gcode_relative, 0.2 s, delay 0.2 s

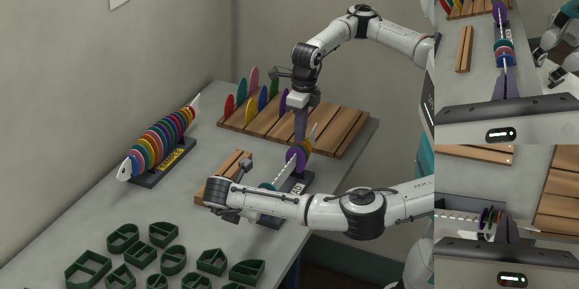R 421 -232 958, 0 0 -100, -41 -91 0, 3. L 546 82 942, -29 -64 -71, -91 41 0, 3. Base. Camera 563 1424 2007, 4 -84 -54, -100 -5 0

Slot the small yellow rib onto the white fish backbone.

T1 G91 G1 X0.0 Y0.1 Z0.6 A0.0 B0.0 C0.0 S0.0
T2 G91 G1 X0.0 Y0.0 Z0.0 A0.0 B0.0 C0.0 S0.1
